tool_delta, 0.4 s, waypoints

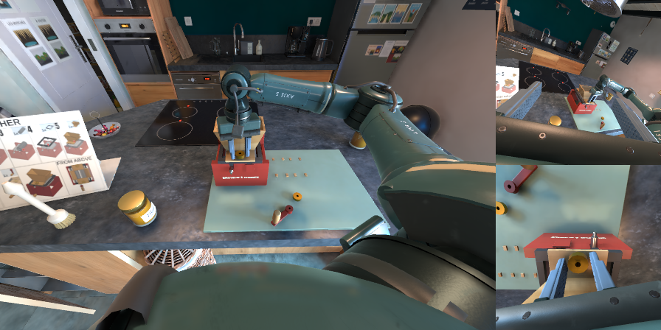R -25 333 397, 0 100 0, -96 0 -26, 36. L -491 16 11, 44 7 89, 88 -22 -42, 110. Base. Head -28 44. Camera 491, 0 70 72, 100 0 0

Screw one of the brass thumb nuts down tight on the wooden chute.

R500500500500500445482 L500500500 B500500500
